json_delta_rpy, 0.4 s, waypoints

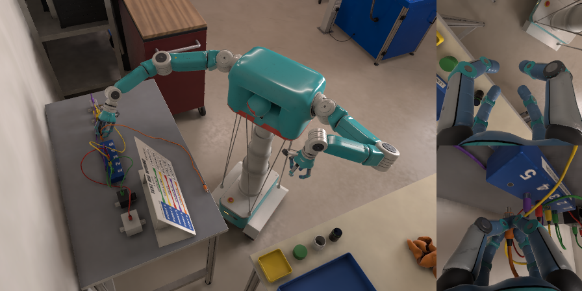R 632 -584 112, 66 17 -74, 32 82 47, 5, tips 0 -3 121, 5 0 124, 0 15 122, -15 0 122. L 344 307 271, 6 -11 -99, -29 -95 9, 39, tips 0 26 123, 26 0 123, 0 -26 123, -26 0 123. Base. Camera 1212 445 1419, -53 -32 -78, -58 81 6

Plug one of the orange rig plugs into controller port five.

{"right": {"position": {"x": 0.3, "y": 2.4, "z": -27.1}, "rotation": {"roll": -0.3, "pitch": 2.5, "yaw": 0.0}, "grip": 0.00, "thumb": {"thumb_x": 0.0, "thumb_y": 18.2, "thumb_z": -14.1}, "index": {"index_x": -33.1, "index_y": 0.0, "index_z": -29.1}, "middle": {"middle_x": 0.0, "middle_y": -28.1, "middle_z": -19.1}, "ring": {"ring_x": 29.1, "ring_y": 0.0, "ring_z": -20.1}}, "left": {"position": {"x": -0.4, "y": 0.2, "z": 0.0}, "thumb": {"thumb_x": 0.0, "thumb_y": -0.8, "thumb_z": 0.3}, "index": {"index_x": 0.1, "index_y": 0.0, "index_z": 0.0}, "middle": {"middle_x": 0.0, "middle_y": 0.1, "middle_z": 0.0}, "ring": {"ring_x": 0.1, "ring_y": 0.0, "ring_z": 0.0}}, "base": {"forward": -0.3, "left": 0.0, "turn_left": 0.0}}
